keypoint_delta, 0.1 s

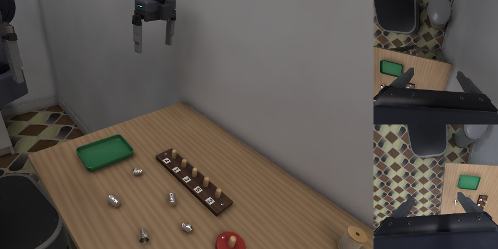R -308 217 371, 0 100 0, 65 0 76, 110. L -66 249 752, 0 100 0, 65 0 76, 110. Camera 460, 6 57 82, 99 -11 0

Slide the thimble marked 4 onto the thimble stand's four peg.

R500500500 L500500500497500497503500503
